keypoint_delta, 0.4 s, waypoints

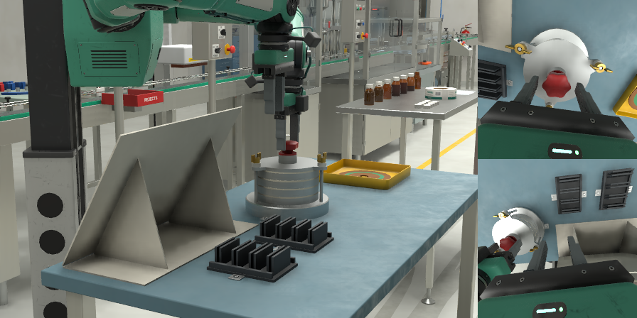R 74 206 1547, 0 100 0, -42 0 -91, 39. L 115 313 1715, 0 100 0, 44 0 90, 70. Base. Camera 477, 0 20 98, 100 0 0

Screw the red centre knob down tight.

R500500500 L500485499501500500498500501 B500500500
